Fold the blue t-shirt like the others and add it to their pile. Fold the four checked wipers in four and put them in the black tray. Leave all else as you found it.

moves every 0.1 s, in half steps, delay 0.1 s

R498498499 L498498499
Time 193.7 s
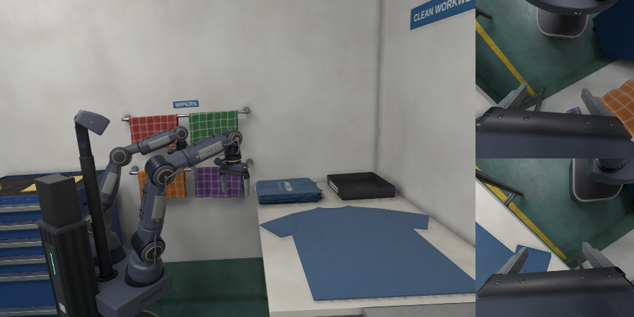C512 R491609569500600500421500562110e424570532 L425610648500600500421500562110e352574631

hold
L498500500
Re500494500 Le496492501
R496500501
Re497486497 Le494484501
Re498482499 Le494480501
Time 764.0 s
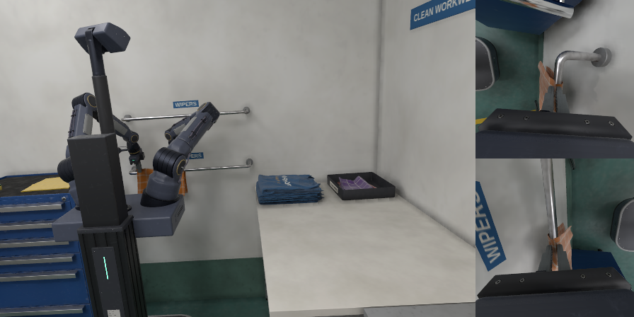C512 R407612708501594534498534406003e462529640 L348613708500594534502466594003e318508635

R500498500 L499496502
R500494498 L500494500
R499494496 L500494498
R499496496
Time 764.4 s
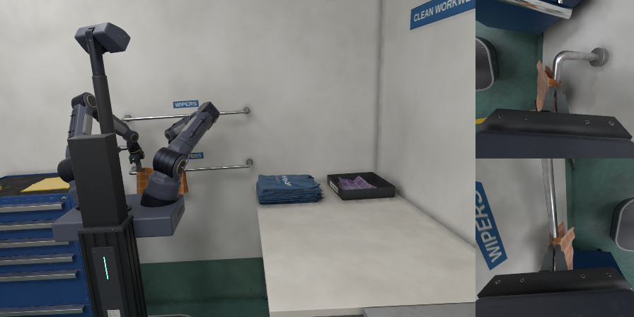C512 R407611708501594534498534406003e462529639 L348612709500594534502466594003e318508634

hold
hold
hold
hold
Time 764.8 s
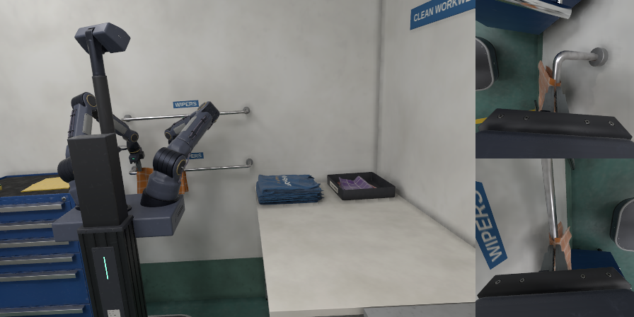C512 R407611708501594534498534406003e462529639 L348612708500594534502466594003e318508634

hold
hold
hold
hold
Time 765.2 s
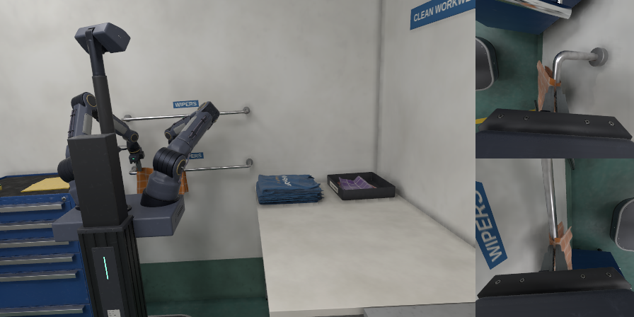C512 R407611708501594534498534406003e462529639 L348612708500594534502466594003e318508634

hold
hold
hold
hold
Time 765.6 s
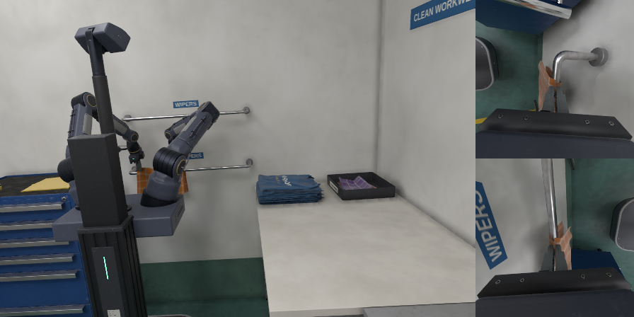C512 R407611708501594534498534406003e462529639 L348612708500594534502466594003e318508634

hold
hold
hold
hold
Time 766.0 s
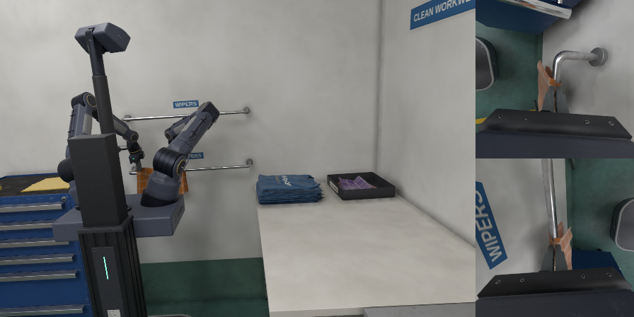C512 R407611708501594534498534406003e462529639 L348612708500594534502466594003e318508634

hold
hold
R499490490504500501500 L500490492502500500500
R500482484506500500500 L500482485504500499500
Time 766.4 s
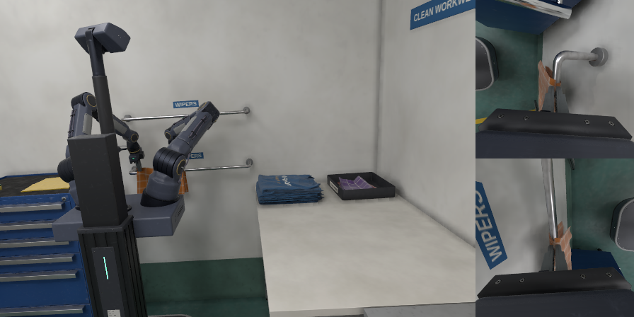C512 R407611708501594534498534406003e462529639 L348612708500594534502466594003e318508634

R499478480506498499500 L501478481506500500500
R499480480506498499500 L499478482506500500500
R499480482506500500500 L499480482506500499500
R499482482504500501500 L499480482506500499500
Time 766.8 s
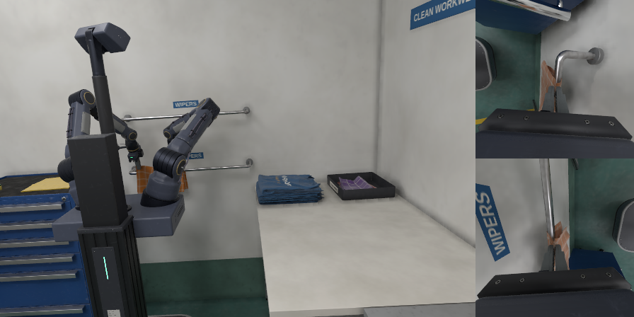C512 R407607703501592539499539408003e463524634 L348607704501592539502461592003e317503628

R499480482506500500500 L501480481506500500500
R498478478 L499476482506500500500
R498468469 L501468471502500500500
R498460461498500500500e509478469 L498460459498500500500
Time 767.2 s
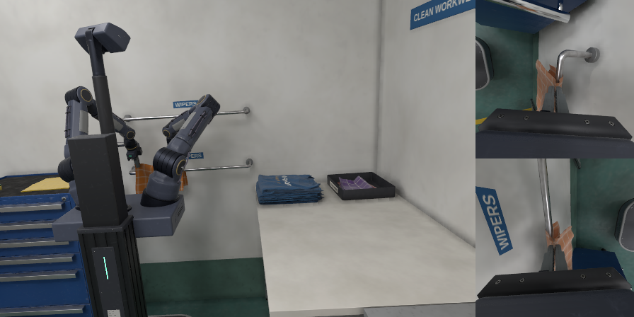C512 R407603700500591542498542409003e463520631 L348603701501591542502458591003e317501624

R499458455e508476465 L498458453496500501500
R500460452496500499500e505474464 L498458453496500501500
R498460451496500499500e503474462 L498460453496500499500
R498462451494500500500 L498462451496500499500
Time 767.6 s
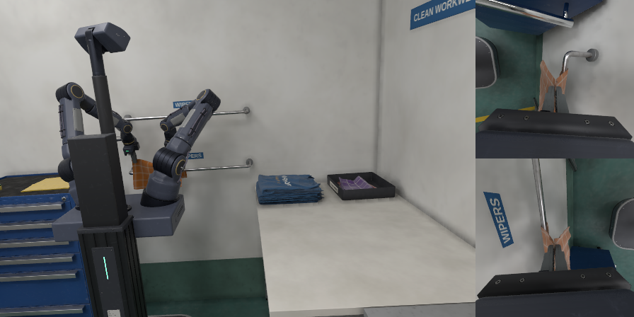C512 R407594690500592540499540408003e465515623 L348594692501592540502460592003e312496615

R497462449494500500500 L497464449494500500500
R499464449494500500500 L499464449492500502500
R499466447492500500500 L499466447492500500500
R499468447490500501500 L499468447490500501500
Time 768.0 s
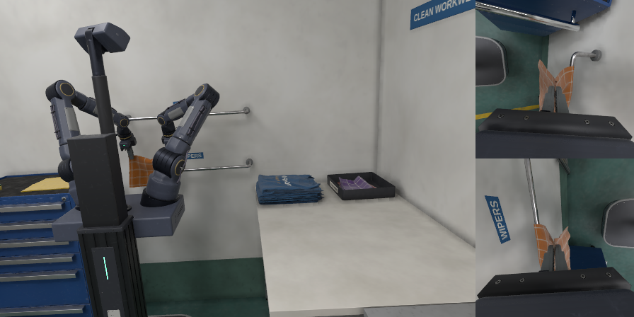C512 R407585678501594535499535406003e465507611 L348585680501594535502465594003e306493603

R499468447488500501500 L497468447490500501500
R498468445488500501500 L498468445490500501500
R498470443490500501500 L498470443490500501500
R498472443490500501500e492482454 L498472443488500501500
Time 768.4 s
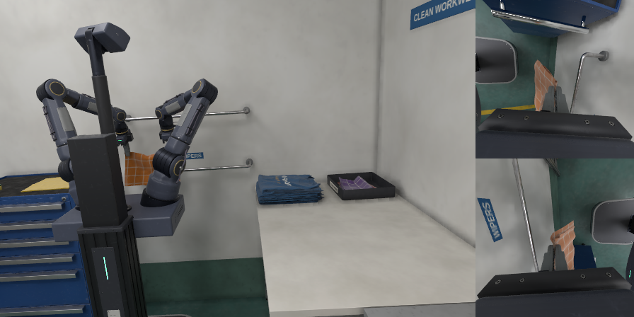C512 R406579667500596528498528404003e463502600 L348579668500596528502472596003e301493595

R500474442489500499500 L498472443487500499500
R499476447489500499500 L499476447490500501500
R497484466 L499486465
R498494486496500501500 L501494487498500500500
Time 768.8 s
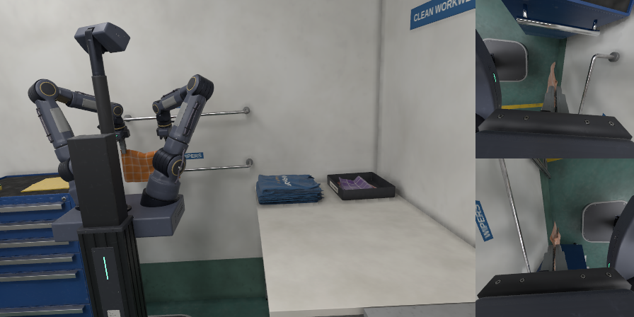C512 R406574657501598522499522402003e461499592 L347574658500598522502478598003e298493590

R501500498
L500500500
hold
hold
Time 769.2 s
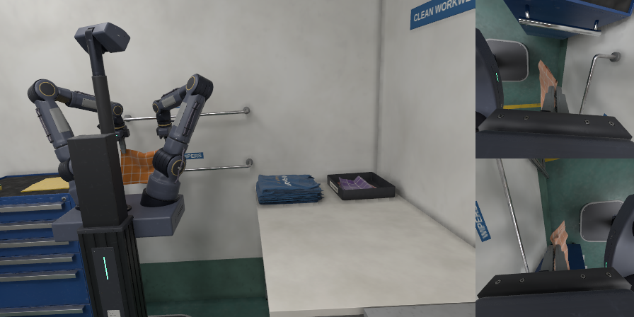C512 R406574656500598520498520402003e460499591 L347574658500598521502479598003e298493589

hold
R501498496 L499500496
hold
hold
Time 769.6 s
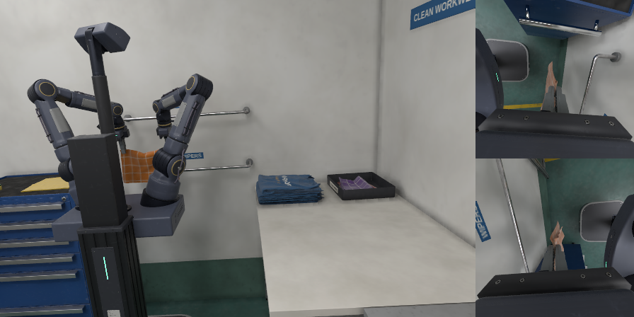C512 R406574656500598521498521402003e460498590 L347574658500598521502479598003e298493589

hold
hold
hold
hold
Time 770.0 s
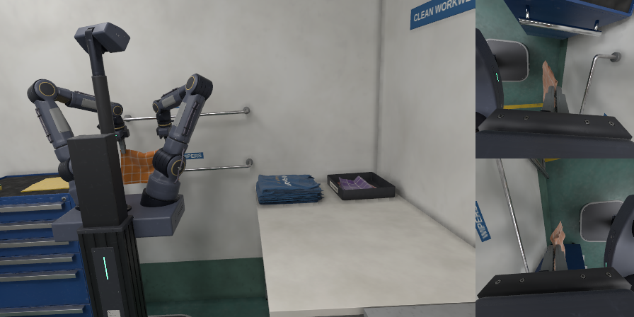C512 R406574656500598521498521402003e460498590 L347574658500598521502479598003e298493589

hold
hold
hold
hold
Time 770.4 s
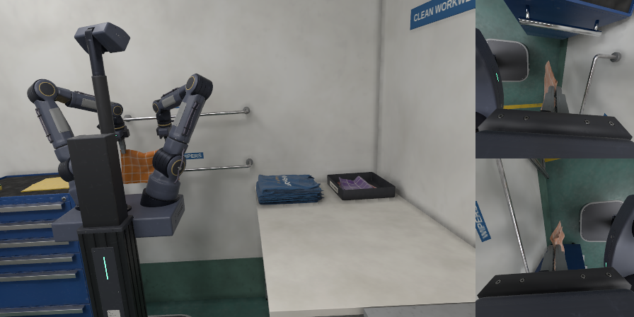C512 R406574656500598521498521402003e460498590 L347574658500598521502479598003e298493589

hold
hold
hold
hold
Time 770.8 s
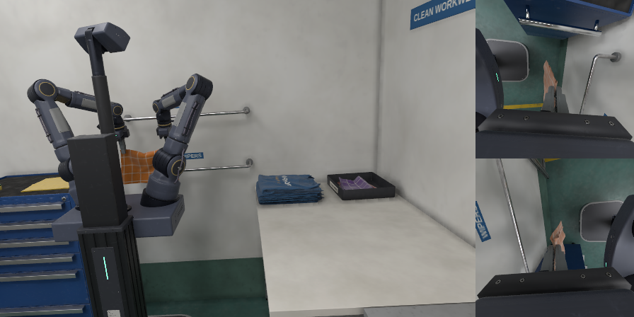C512 R406574656500598521498521402003e460498590 L347574658500598521502479598003e298493589

hold
hold
hold
hold
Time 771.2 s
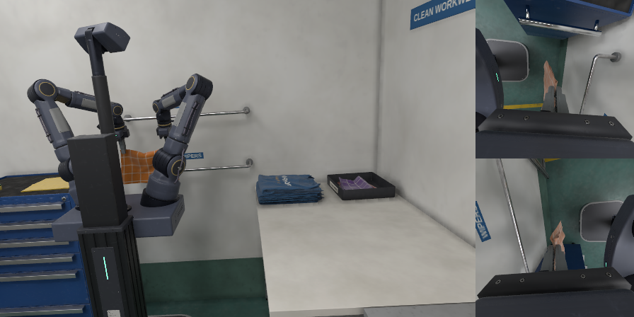C512 R406574656500598521498521402003e460498590 L347574658500598521502479598003e298493589

hold
hold
hold
hold
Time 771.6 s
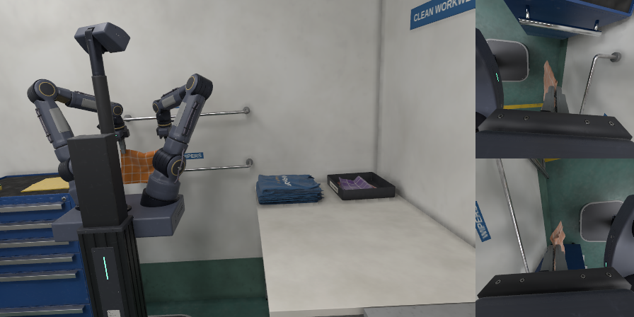C512 R406574656500598521498521402003e460498590 L347574658500598521502479598003e298493589

hold
B501499498
B503498492
B505496485
B508493478
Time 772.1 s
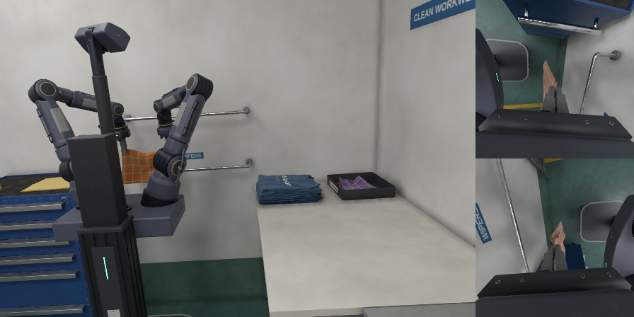C512 R408574656501598521497521402003e461498590 L349574659501598521504479598003e298493591

B511491471
B513489465
B515487459
B517485452
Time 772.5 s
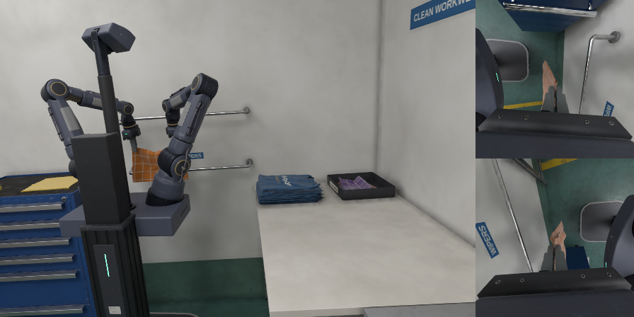C512 R423574657503598520486521403003e468498585 L364574666503598521514479597003e307493604

B519483445
B520481442
B522479436
B523478432
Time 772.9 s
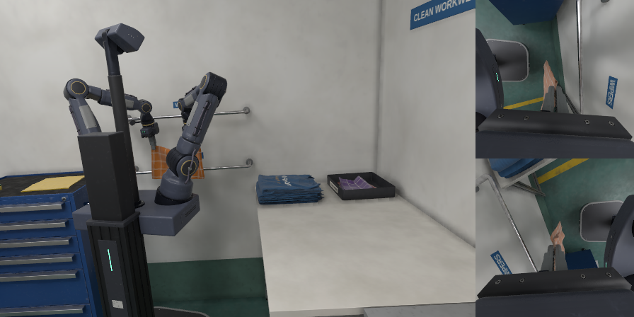C512 R443574656506598520472521406003e476498579 L387574673506598520528479594003e319493619

R500498498 B525477428
B526476425
B527475422
B529473417
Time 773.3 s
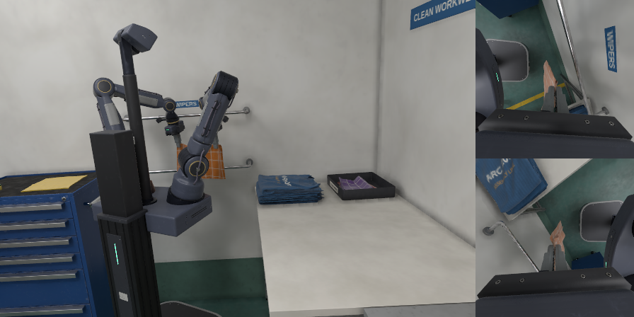C512 R476574647511598518450521416003e490498563 L425574678511598518551479584003e349493643

B528473417
B529472415
B529472414
B530472414
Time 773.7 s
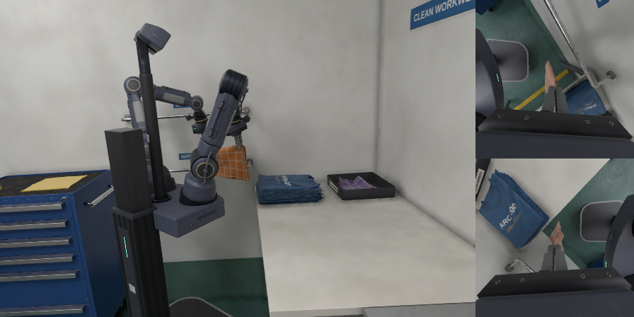C512 R506574630515598514430521431003e498498545 L465574672515598515570479568003e382493658

B529472416
B529472416
B529473416
B527474420
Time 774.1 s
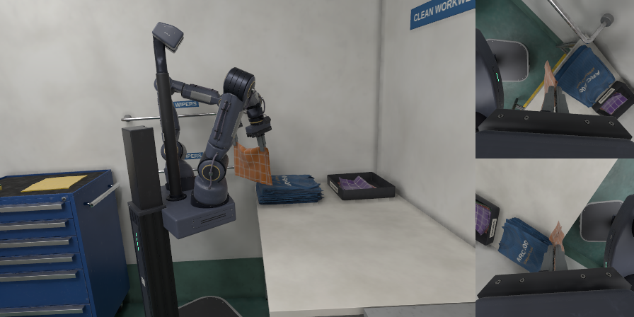C512 R528574609517598511417520448003e501498530 L497574659518598511583479551003e409493664

B527474421
B526475424
B525477429
B523479433
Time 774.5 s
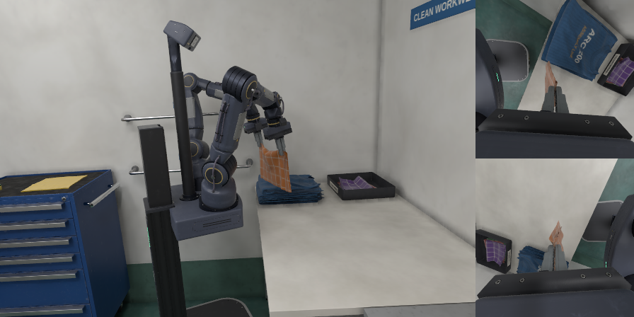C512 R545574582519598507407520469003e501498512 L527574638520598507593479531003e442493663

R496498501500500498500 B521481438
B520482443
B519483447
R500500498 B517485453
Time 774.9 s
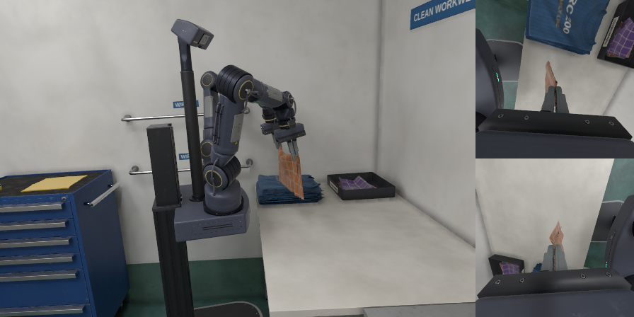C512 R554574560521598503403521486003e497498498 L546574618521598503597479513003e468493657

B514488461
B512490466
B509492473
B507493479
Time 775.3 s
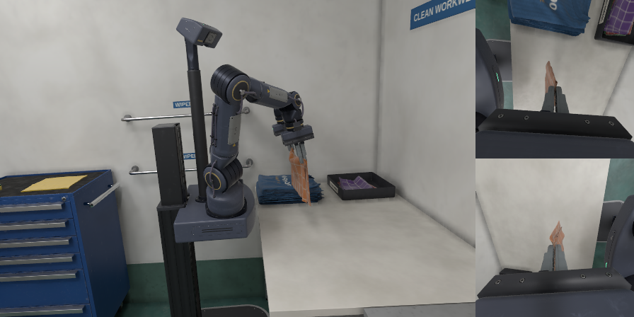C512 R558574544521598500402521498003e494498489 L557574603521598501598479502003e485493651

B505495487
B503498493
hold
hold
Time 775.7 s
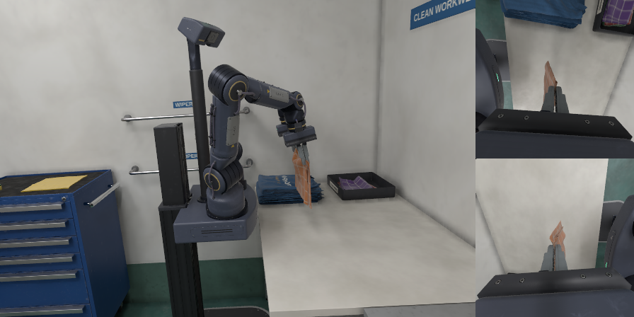C512 R558574539521598500402521501003e492498486 L560574598521598500598479499003e491493648

hold
hold
hold
hold
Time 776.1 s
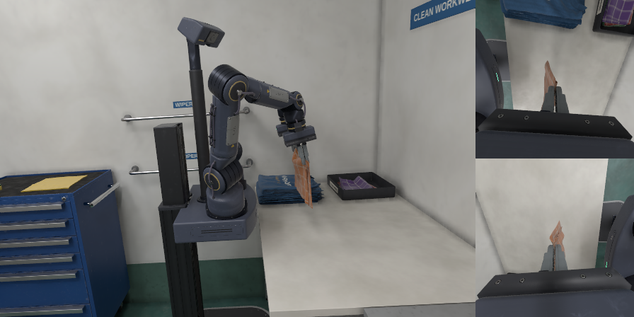C512 R558574539521598500402521501003e493498486 L559574598521598500598479499003e491493648

hold
hold
hold
hold
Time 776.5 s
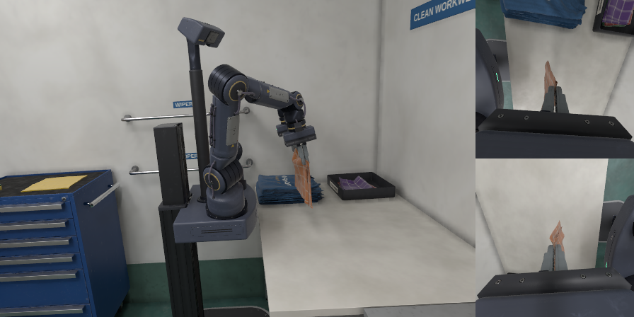C512 R558574540521598500402521501003e493498486 L559574599521598500598479499003e491493648

hold
hold
hold
hold
R526504489499490502500 L502504491497490503500
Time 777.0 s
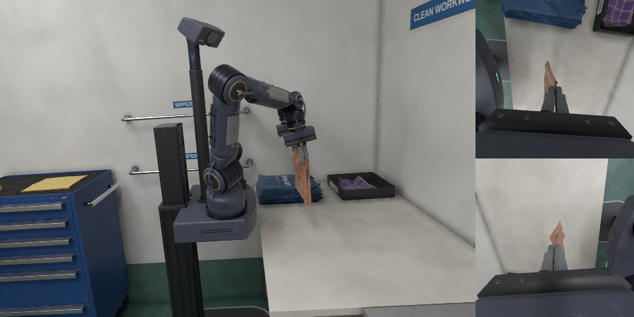C512 R558574540521598500402521501003e493498486 L559574599521598500598479499003e491493648

R554510478496480507500 L505512480496480507500
R569518470494476510500 L507516471494474510500
R562518469494476510500 L502516468494474510500
R552516468494474508500 L498516468494474510500
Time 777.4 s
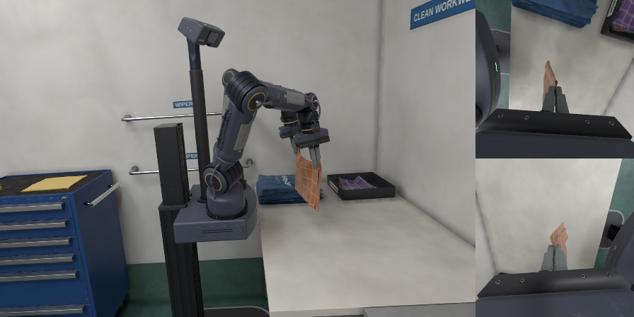C512 R570577535516599499402515487003e505504480 L561577594516599499598484514003e495492644

R545516468494474508500 L497516464494476508500
R543518466494476508500 L493518458494476508500
R539520465495476505500 L492520454493476506500
R533522460495476503500e528532482 L488520447495476505500
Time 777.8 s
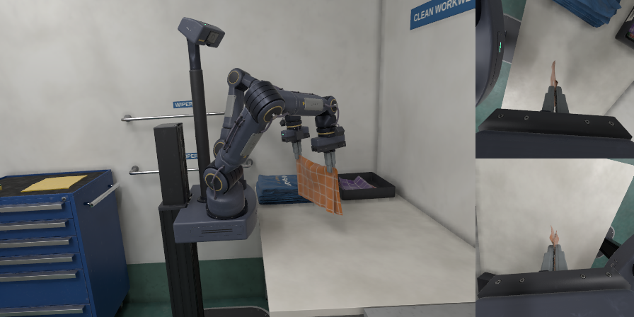C512 R580581528509600498406508468003e517512477 L560581586510599498594491532003e502493639

R528522458495476503500 L483522440495476505500
R526522458495476503500 L479524435495476503500
R524522459495476503500 L477524434495476503500
R523524461495476503500 L474524432493476504500
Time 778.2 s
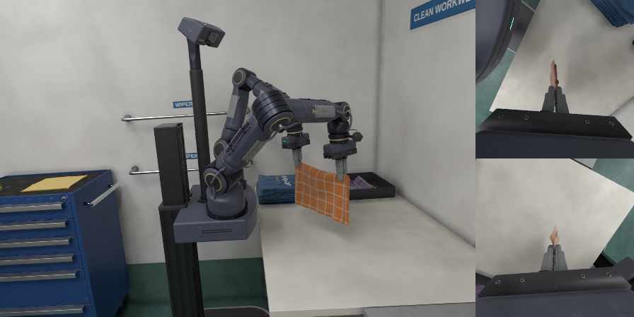C512 R587587517506600495414503449003e522519472 L556587571507600496586496551003e509493628

R522522465495476503500 L477522434493476504500
R523520469492476502500 L480520437493476504500
R524520471492474502500 L482520437492474502500
R526518475492474502500 L484520438492474502500
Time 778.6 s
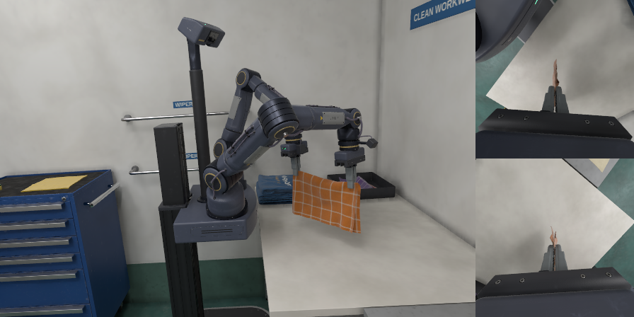C512 R593592510505600492425498434003e526524471 L552592556505600492575501566003e513494618

R525518477492474500500 L484518438492474502500
R524516479492474500500 L486516439492474500500
R522516482492472500500e520524497 L486518439490474501500
R521518486492472500500 L486518439490472501500
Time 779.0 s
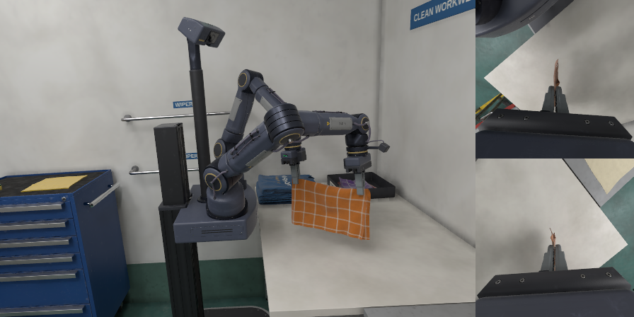C512 R599596505506599487440494421003e530528470 L550596543506599488561506579003e514496608

R518520491492474500500 L486520439492472500500
R515520494491474498500 L487520443492474500500
R513520495491474498500 L490522445489474499500
R514522497491474496500 L490522447489474497500
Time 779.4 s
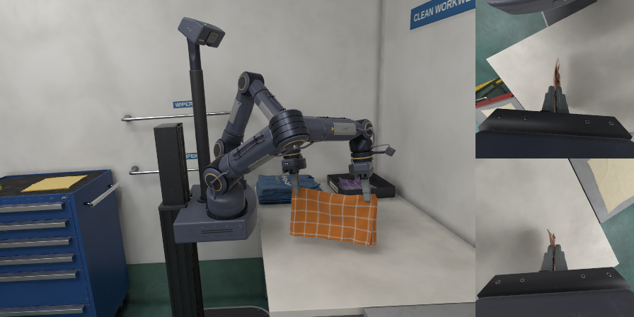C512 R603601503509598483456489411003e533532470 L548601529509598483543511589003e513499597

R514522497491474496500 L491522449491474496500
R510524498491474496500 L489524451491474496500
R508522500491476498500 L492522454491478498500
R504512501496486499500 L493512473494486500500
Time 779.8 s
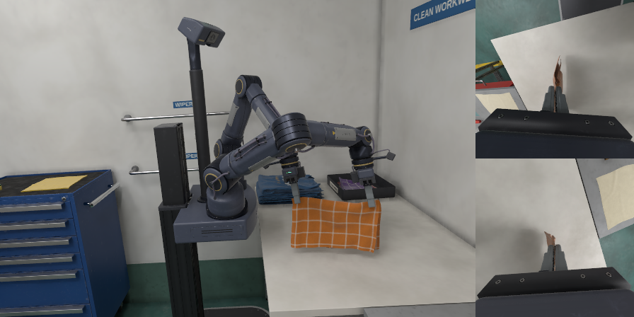C512 R605606502515597479474483405003e534534470 L546606518515597479526516595003e510502587

R500502502498494499500 L498502492
L499498502
hold
hold
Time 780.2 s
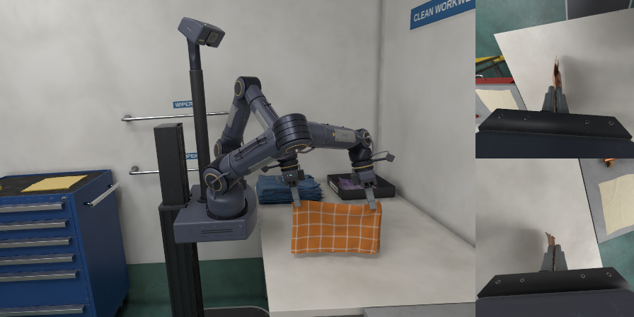C512 R606607502516596478476482404003e534534470 L546607517516596478524518596003e509503586

hold
hold
R501512518498500500500e518516508 L501512518498500499500
R505524534494500501500 L505524534494500500500
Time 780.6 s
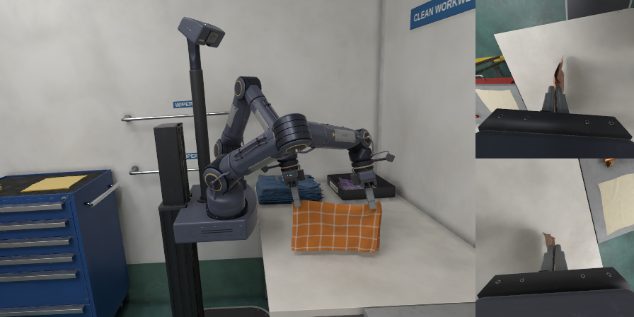C512 R606607502516596478476482405003e534534470 L546607517516596478524518595003e509503586

R509530543492500502500 L509530543492500502500
R509528543490500502500 L509528543490500502500
R509526541490500502500 L509528541492500502500
R508524539492500502500 L509526541492500502500
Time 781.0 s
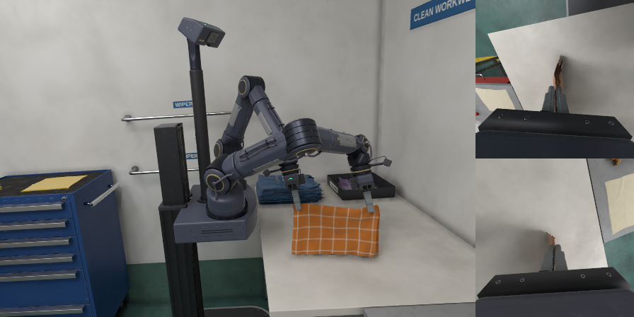C512 R608614511514595472477476406003e542538476 L548614526515595472524524594003e513502590

R509526543492500500500 L509526543492500502500
R509524543492500500500e537526538 L509524543492500502500
R507522544492500502500 L507522544492500502500
R509522543492500502500 L508522546492500502500
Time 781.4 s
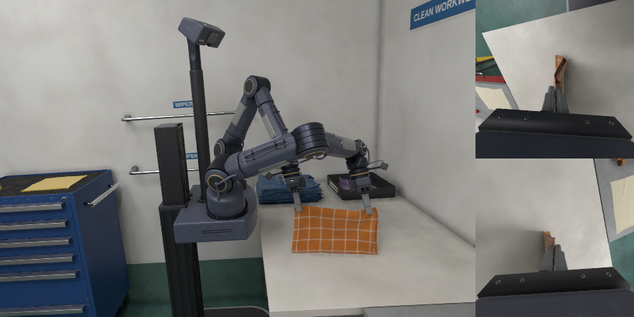C512 R610620521513593466477470408003e551543486 L551620536513593467523530593003e521503598

R510522545492500502500 L510522545492500502500
R509522543492500502500 L509522543492500502500
R509522543492500500500 L509524543492500502500
R509522541492500500500 L509524543492500502500
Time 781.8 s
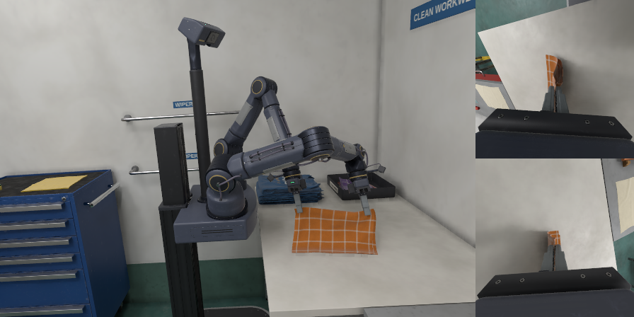C512 R612625529511592462477465409003e556547494 L553624544512592462523535591003e527504604

R507526542492500502500 L507528542492500502500
R507528542492500502500e523532550 L509528541492500502500
R508528539492500502500e521536548 L508528539492500502500
R508528539492500502500 L508530539492500502500
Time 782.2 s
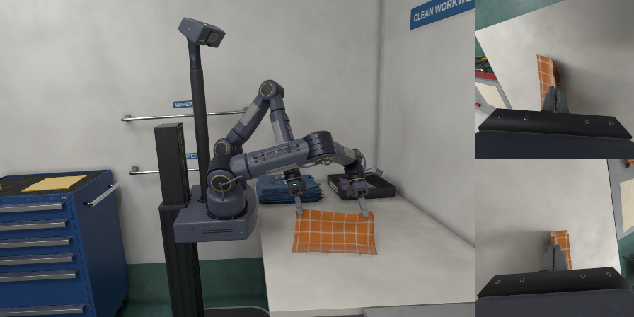C512 R615631538510589456478458412003e562554507 L555631554510589456523541588003e539510616

R508530539492500500500 L508530537492500502500
R508530537492498500500 L508530537492500502500
R508530537492498502500 L508530539492500502500
R508530537492500502500 L508532539492498502500
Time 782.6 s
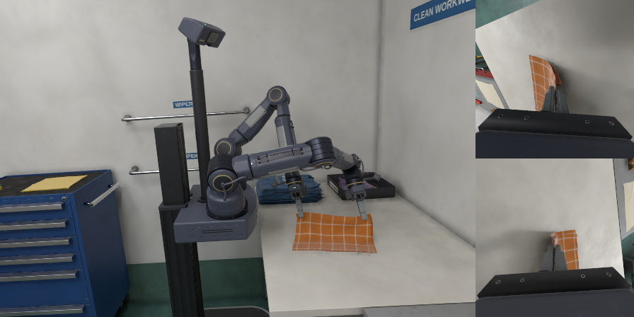C512 R617638547509586450479453414003e565560519 L557638562509587451522546586003e547518627

R508530539494500500500 L508530537492498502500
R508528537494500500500 L508530537494500501500
R507530535494500501500 L508532537494500501500
R508532537494500501500 L508532537494500501500
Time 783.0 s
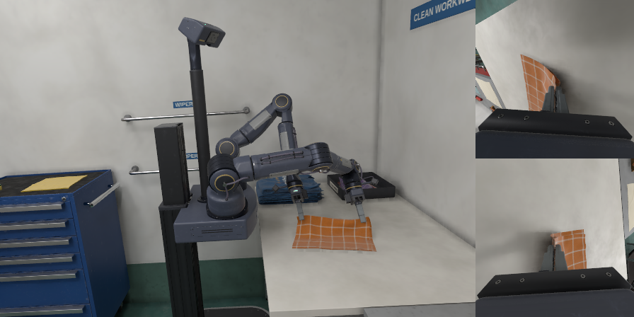C512 R619645555508584446479449417003e565568532 L559645570508584447521551583003e552528641

R508532537494500501500 L508530537494500501500
R507528535 L507528535494500501500
R504516522498498499500 L504518522
hold
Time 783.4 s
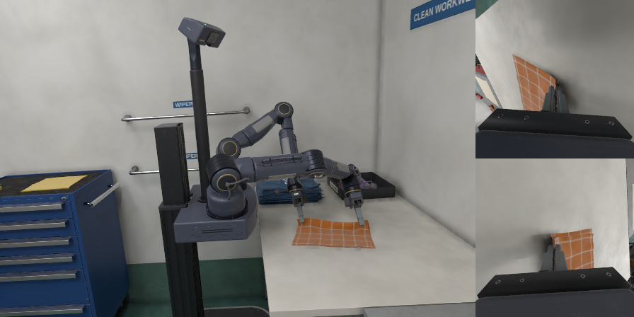C512 R620651562507582444479446418003e564575542 L561651577507582443520554581003e553536651

hold
R499500496500500500500
hold
hold
